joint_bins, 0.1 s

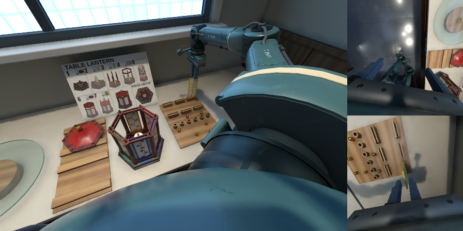R joints 92 71 -105 52 -81 80 -84, 435 -641 964, -1 -1 -100, 89 -45 0, 20. L joints 145 77 -111 123 -61 111 -87, 299 332 1200, -1 0 -100, 70 -71 0, 110. Torso joints 448. Base. Head -49 48. Camera 81 -60 1375, 44 -51 -74, -76 -66 0

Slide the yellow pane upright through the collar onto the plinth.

126 128 128 127 129 126 128 46 128 128 128 128 128 128 128 255 128 128 128 128 128 128
